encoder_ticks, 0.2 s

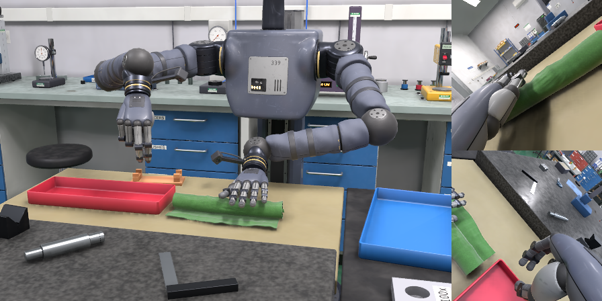R joints 82 39 -73 87 67 -68 26, 654 -163 931, 0 0 -100, 93 36 0, 23, tips 15 28 124, 24 65 125, 6 66 125, -10 41 66, -21 39 59. L joints 64 23 -95 99 -5 -83 98, 612 54 780, 50 7 -86, -85 -12 -51, 29, tips 55 -104 74, 27 -143 97, 5 -153 102, -18 -144 98, -40 -122 85. Torso joints 598. Base. Camera 1682 349 1238, -92 -29 -26, -29 96 -1
2979,2494,1218,3034,2811,1276,2344,23,15,28,124,24,65,125,6,66,125,-10,41,66,-21,39,59,2772,2314,973,3174,1992,1101,3167,29,55,-104,74,27,-143,97,5,-153,102,-18,-144,98,-40,-122,85,598,0,0,2048

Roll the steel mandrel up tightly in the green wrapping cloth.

2979,2494,1218,3033,2812,1276,2343,23,15,28,124,24,65,125,6,66,125,-10,41,66,-21,40,59,2766,2305,969,3139,1985,1126,3175,29,55,-104,74,27,-143,97,5,-153,102,-18,-144,98,-40,-123,85,598,0,0,2048
